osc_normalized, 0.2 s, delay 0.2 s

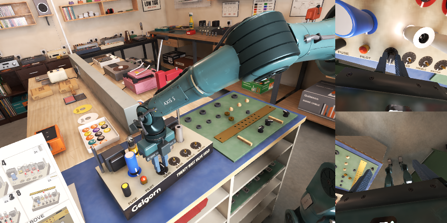R 481 -10 324, 0 0 -100, 0 -100 0, 110. L -75 683 82, 0 0 -100, 80 -60 0, 22. Base. Camera -475 520 542, 82 24 -52, 21 -97 -12

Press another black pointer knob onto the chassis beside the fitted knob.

[0.000, 0.000, 0.000, 0.000, 0.000, 0.000, -1.00, 0.012, -0.014, 0.150, 0.001, 0.000, -0.014, 0.60, 0.000, 0.000, 0.000]
